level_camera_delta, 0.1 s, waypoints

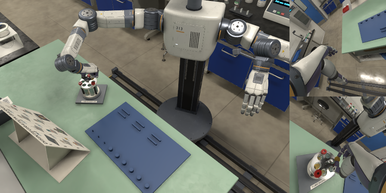R -333 875 940, 5 100 3, 74 -5 67, 7, tips 18 31 107, 18 61 108, 6 45 63, -10 42 56, -22 42 51. L 374 750 636, 0 100 0, 37 0 93, 96, tips 15 12 123, 21 -105 124, 4 -107 125, -13 -106 122, -28 -105 102. Base. Camera 1008, -4 74 67, 100 6 0

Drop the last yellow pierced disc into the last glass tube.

R498509502501498500493t500506497i501493497m500500500r500500500l500500500 L499501499501500501500t500500500m500499500r500501500l500500500 B500500500
